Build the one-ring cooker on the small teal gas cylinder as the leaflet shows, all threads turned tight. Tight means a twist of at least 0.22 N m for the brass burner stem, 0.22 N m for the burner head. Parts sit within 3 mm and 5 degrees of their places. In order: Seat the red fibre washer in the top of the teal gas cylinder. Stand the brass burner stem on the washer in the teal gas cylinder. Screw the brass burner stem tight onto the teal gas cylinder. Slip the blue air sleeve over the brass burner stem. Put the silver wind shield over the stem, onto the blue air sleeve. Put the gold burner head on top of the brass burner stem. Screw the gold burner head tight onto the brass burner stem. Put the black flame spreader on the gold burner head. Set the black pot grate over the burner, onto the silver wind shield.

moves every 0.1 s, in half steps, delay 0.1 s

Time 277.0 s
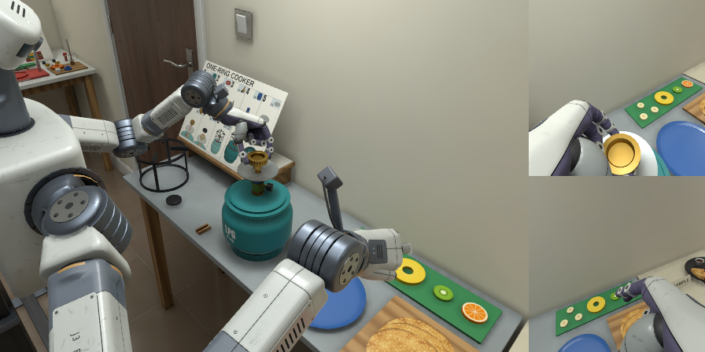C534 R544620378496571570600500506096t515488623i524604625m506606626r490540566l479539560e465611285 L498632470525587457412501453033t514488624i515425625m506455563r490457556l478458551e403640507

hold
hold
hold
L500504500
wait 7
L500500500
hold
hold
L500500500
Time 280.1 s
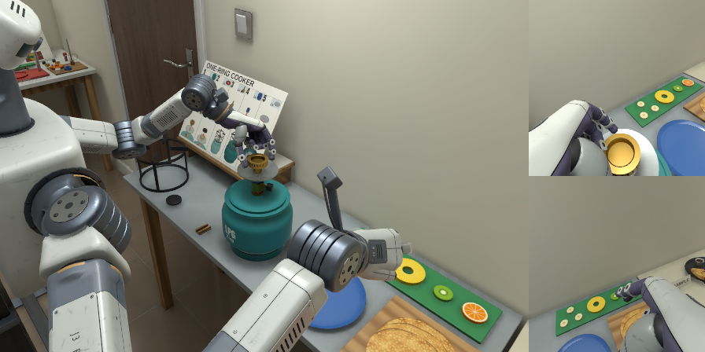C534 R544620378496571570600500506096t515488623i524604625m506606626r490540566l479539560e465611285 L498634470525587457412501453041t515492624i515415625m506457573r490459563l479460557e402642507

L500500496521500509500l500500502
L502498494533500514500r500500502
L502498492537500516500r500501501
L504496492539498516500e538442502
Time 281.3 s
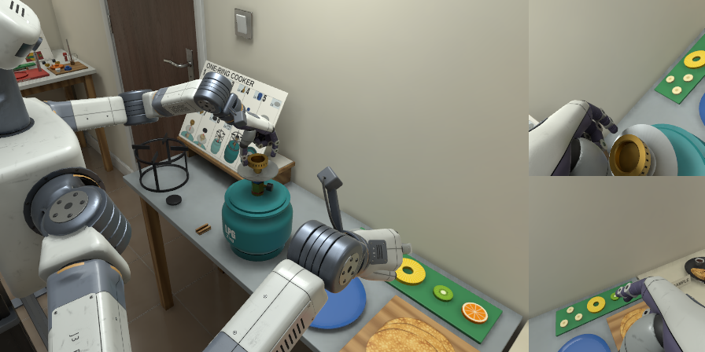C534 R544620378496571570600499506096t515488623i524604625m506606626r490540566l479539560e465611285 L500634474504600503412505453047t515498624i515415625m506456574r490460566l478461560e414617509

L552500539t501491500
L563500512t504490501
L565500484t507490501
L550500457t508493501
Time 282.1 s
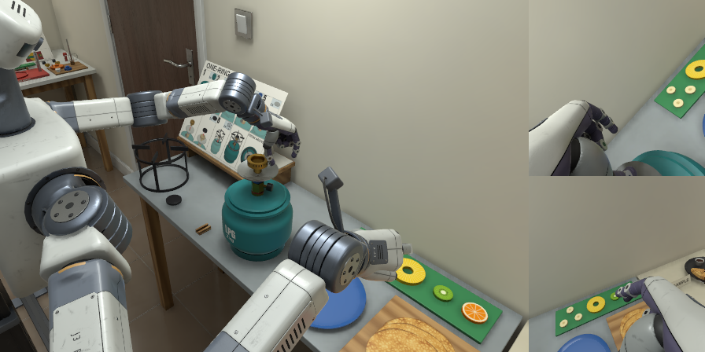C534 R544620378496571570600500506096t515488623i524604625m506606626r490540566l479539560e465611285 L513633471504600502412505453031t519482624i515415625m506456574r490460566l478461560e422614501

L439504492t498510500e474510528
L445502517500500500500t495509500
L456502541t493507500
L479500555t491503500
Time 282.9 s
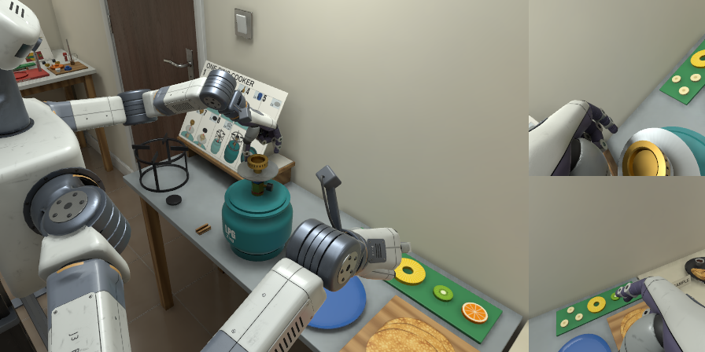C534 R544620378496571570600499506096t515488623i524604625m506606626r490540566l479539560e465612285 L503634480504600503412505453049t510500623i515415625m506456574r490460566l478461560e413617509

L563500484t504490501
L550500457t507492501
L526500436t510496501
L494500434t510502501
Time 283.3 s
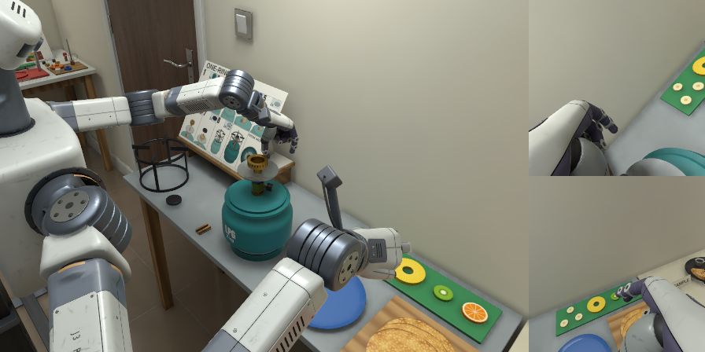C534 R544620378496571570600500506096t515488623i524604625m506606626r490540566l479539560e465612285 L513634477504600502412505453033t508484624i515415625m506456574r490460566l478461560e420615504

L466502442t509508501e502506496
L448502465t505511501e487508513
L439504490t500512500e473512526
L445502517t497511500e464514534
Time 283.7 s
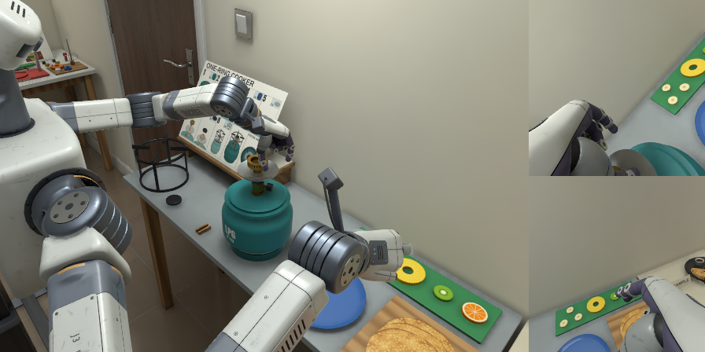C534 R544620377496571570600500506096t515488623i524604625m506606626r490540566l479539560e465611285 L508634468505600503412505453036t522487625i515415625m506456574r490460566l478461560e421615502

L456502541t493508499e462508536
L479502555t491504500
L502502560t491498500
L529502552t492494500
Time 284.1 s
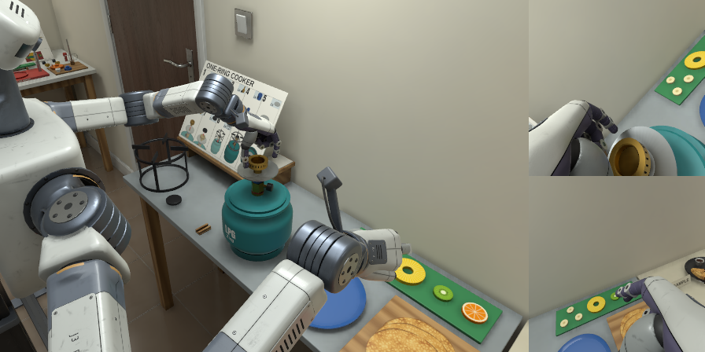C534 R544620378496571570600499506096t515488623i524604625m506606626r490540566l479539560e465611285 L500634474505600503412505453051t518502624i515415625m506456574r490460566l478461560e415617508

L548502539t496490500
L561500512t500489500
L565500484t505490501
L552500457t508492501
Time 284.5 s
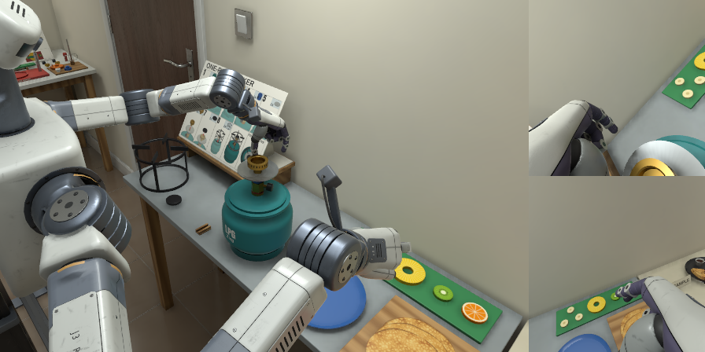C534 R544620378496571570600499506096t515488623i524604625m506606626r490540566l479539560e465611285 L508635481504600503412505453043t506493623i515415625m506456574r490460566l478461560e415616508

L526500436t510496501
L494502434t510502501
L466502442t508507501
L448502465t503510501e487508513
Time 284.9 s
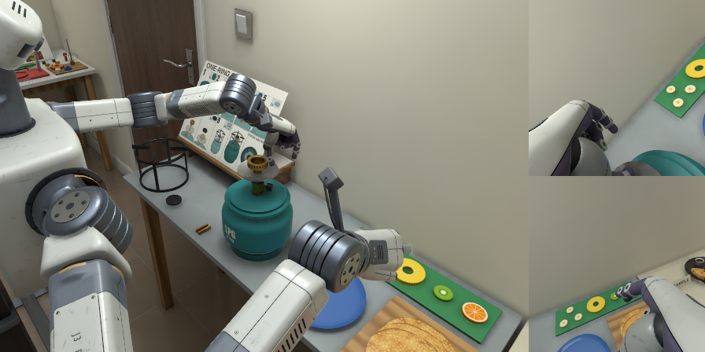C534 R544621378496571570600500506096t515488623i524604625m506606626r490540566l479539560e465611285 L513634471504600502412505453031t517482624i515415625m506456574r490460566l478461560e422615501

L437502488t499511500
L440504508498500504500t496510500
L447504517494500508500t494507499e472498530
L465504516494500508500t493504499e479492523
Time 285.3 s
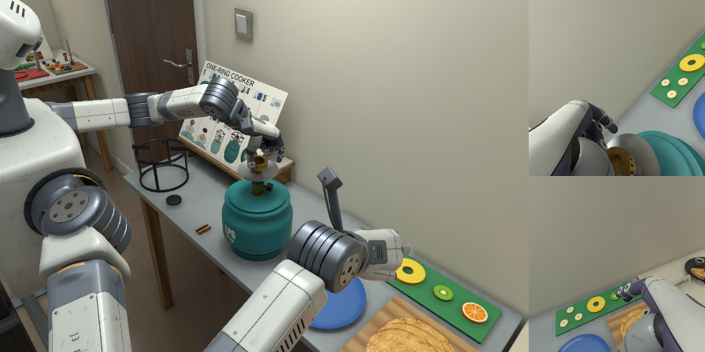C534 R544620378496571570600500506096t515488623i524604625m506606626r490540566l479539560e465611285 L502635468503600502412504453043t520494624i515415625m506456574r490460566l478461560e418617505

L482502507496500506500t496500500
Lt498497501
L500498498
Lt500497500
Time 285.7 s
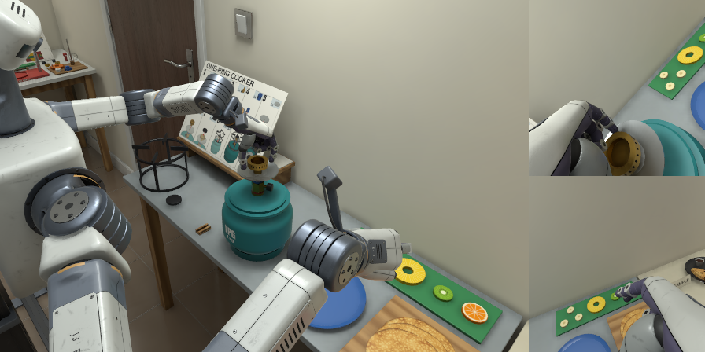C534 R544620378496571570600500506096t515488623i524604625m506606626r490540566l479539560e465612285 L498635470500600500412500453043t515494624i515415625m506456574r490460566l478461560e416616508

hold
hold
hold
hold
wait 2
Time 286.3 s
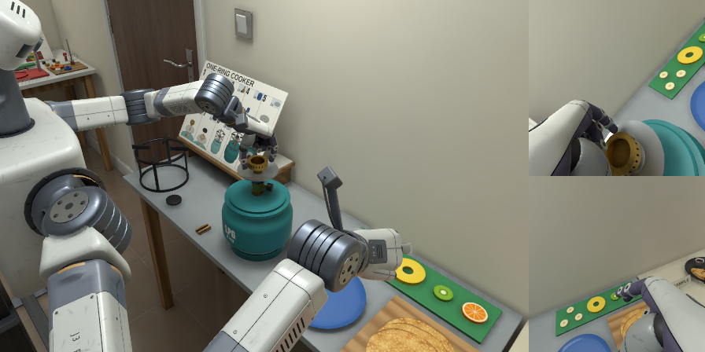C534 R544620378496571570600500506096t515488623i524604625m506606626r490540566l479539560e465612285 L498635470500600500412500453041t515492624i515415625m506456574r490460566l478461560e416616508

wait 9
Li500501500
Lt500496500i500505500
hold
Lt500495500i500505500
Lt500496500i500505500
Lt500501500i500505500
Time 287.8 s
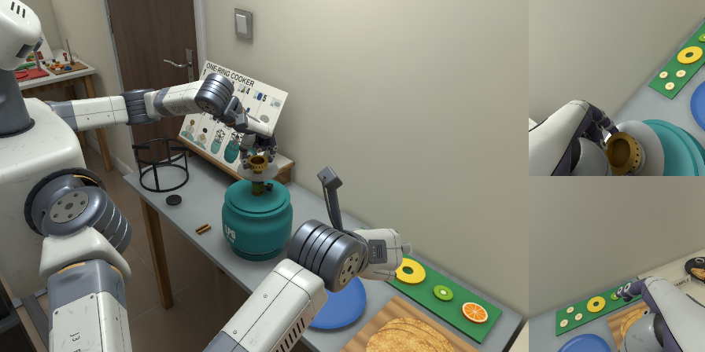C534 R544620378496571570600500506096t515488623i524604625m506606626r490540566l479539560e465612285 L498635470500600500412500453035t515488624i515420625m506456574r490460566l478461560e416616508

Li500501500
Lt501492499i501507499m500500499r500500499l501500499
Lt501483498i502516497m500500497r500500497l501500497
Lt501477497i502521496
Lm500500497r500500497l500500497
Lt501477496i502522495m500500497r500500497
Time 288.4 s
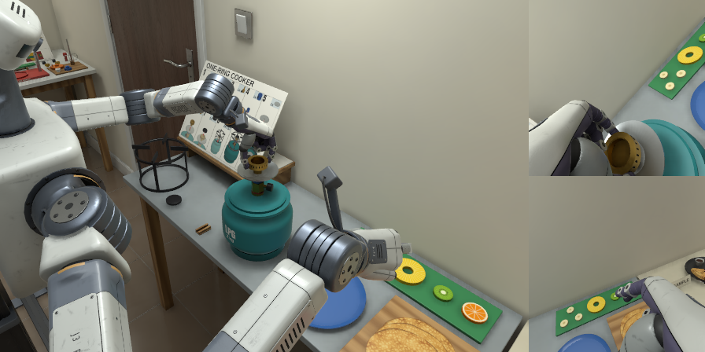C534 R544620378496571570600500506096t515488623i524604625m506606626r490540566l479539560e465612285 L498635470500600500412500453031t515486624i515424625m506456571r490460563l479461557e416616508

Lm500500497r500500497l501500498
Lm500500497r500500497l501499498
hold
Lm500500497r500499497l500500498
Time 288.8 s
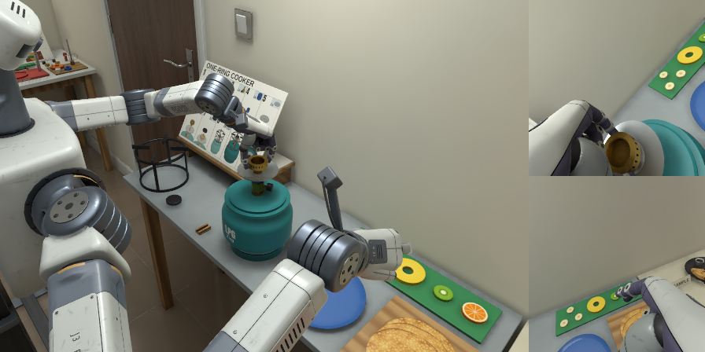C534 R544620378496571570600500506096t515488623i524604625m506606626r490540566l479539560e465612285 L498635470500600500412500453031t515486624i514424625m507456567r490460559l479460554e416616508

hold
Lm500500497l500499498
hold
Lm500499498r499499499l500499499
L500500500500510500500
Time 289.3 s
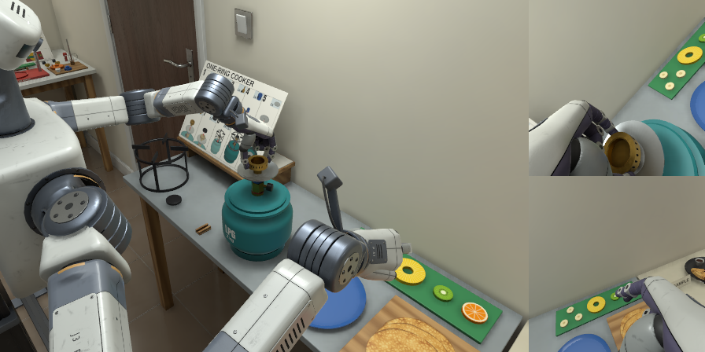C534 R544620378496571570600500506096t515488623i524604625m506606626r490540566l479539560e465612285 L498635470500600500412500453031t515486624i514424625m507456563r491459557l479459552e416616508

L500498500500526500500
L500496502500540498500r500498499
L500496502500546498500
L500498502500546500500
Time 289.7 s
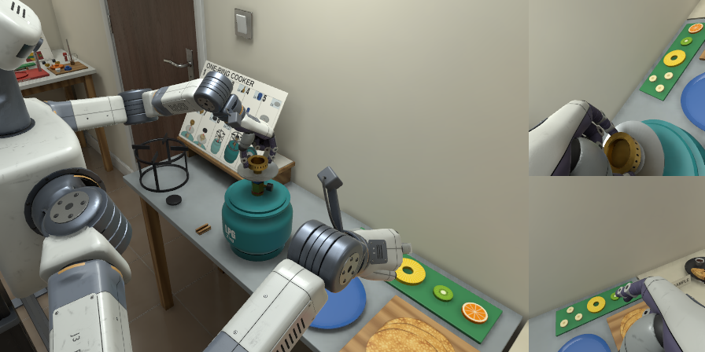C534 R544620378496571570600500506096t515488623i524604625m506606626r490540566l479539560e465612285 L498635470500600500405500469032t516486624i514424625m507455563r490458556l478459551e414616509

L502498500500544500500
L502498500500544500500
L500498500500546498500t499477496
L500496500500546498500
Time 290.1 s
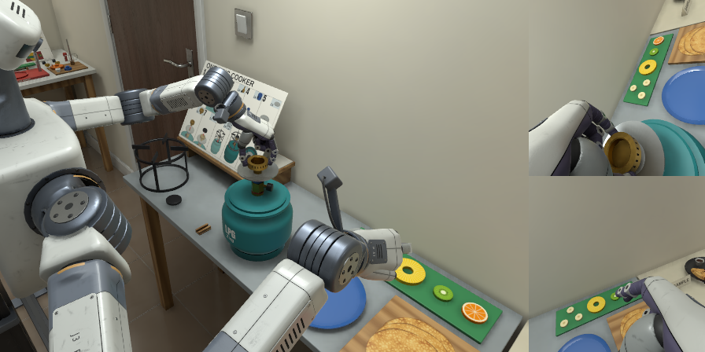C534 R544620378496571570600499506096t515488623i524604625m506606626r490540566l479539560e465612285 L498635470500600500400500498032t516486624i514424625m507455563r490457556l478459551e410618512

L500496500500546500500
L502498500500546500500
L502498500500546500500
L500498500498546500500t496477496
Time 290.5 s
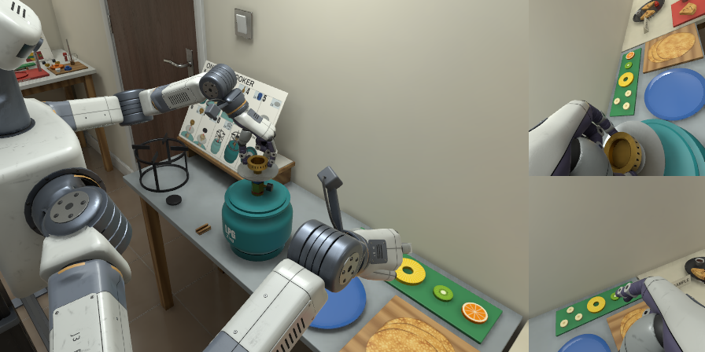C534 R544620378496571570600500506096t515488623i524604625m506606626r490540566l479539560e465612285 L498635470500600501404500527032t517487624i514424625m507455563r490457556l478459551e409618513

L500498500498546500500
L500498500498546500500
L500496500500546498500
L502498502500540500500t492477495i504522495e510492493
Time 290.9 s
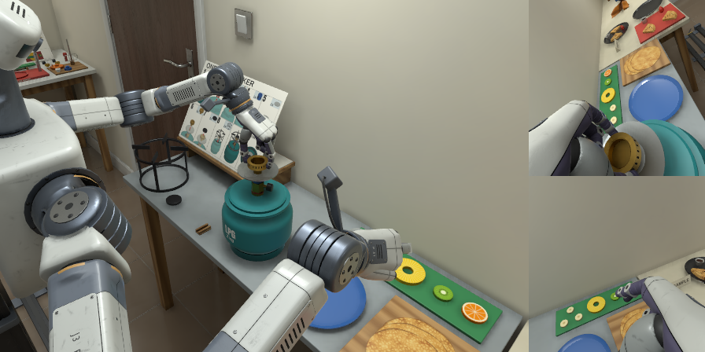C534 R544620378496571570600499506096t515488623i524604625m506606626r490540566l479539560e465612285 L498635469500600500415500553032t519486625i514424625m507455563r490457556l478459551e409619512

L502498502500530500500
L502498500500520500500
L500498498500516500500
L500498498500516500500
